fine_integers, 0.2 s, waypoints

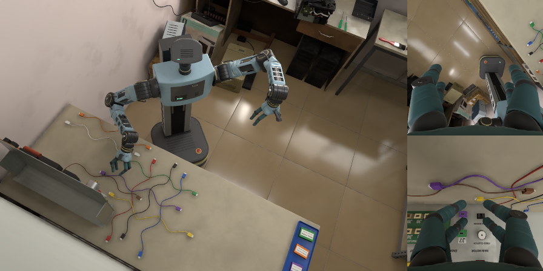R 371 -479 90, 50 -50 -71, 71 71 0, 28, tips 19 -22 131, 19 22 131, -19 22 131, -19 -22 131. L 454 299 461, 0 0 -100, 0 -100 0, 112, tips 19 66 131, 19 -66 131, -19 -66 131, -19 66 131. Base. Camera 1050 -345 1730, -41 22 -89, 32 94 8
37126,-47869,9049,9164,22069,-3831,2793,1855,-2240,13121,1857,2173,13067,-1857,2230,13101,-1857,-2233,13100,45390,29929,46097,31412,20,-13,11170,1857,6610,13105,1857,-6606,13105,-1857,-6606,13105,-1857,6613,13102,0,0,0

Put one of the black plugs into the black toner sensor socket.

41541,-50104,8727,9152,22062,-3826,2911,1851,-2237,13124,1857,2203,13075,-1857,2153,13101,-1857,-2155,13100,45457,29916,46073,31413,21,-9,11170,1857,6610,13105,1857,-6606,13105,-1857,-6606,13105,-1857,6614,13102,-17,-30,8
